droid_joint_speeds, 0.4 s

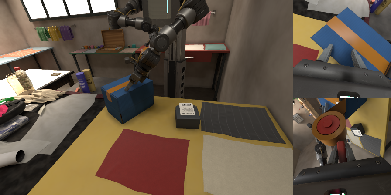R joints 77 -8 -109 118 -37 -82 69, 396 176 1129, 67 61 -42, -57 5 -82, 22. L joints 82 29 -120 59 -18 27 73, 699 207 1009, 28 -59 -76, -91 -42 0, 59. Torso joints 923. Base. Camera 1122 755 1366, -60 -59 -54, -66 74 -8

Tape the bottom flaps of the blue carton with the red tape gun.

[0.14, -0.08, -0.20, -0.04, 0.13, 0.04, 0.14, 1.00, -0.01, -0.02, 0.00, -0.05, 0.00, 0.03, 0.00, 0.46, -0.001, 0.000, 0.000, 0.000]
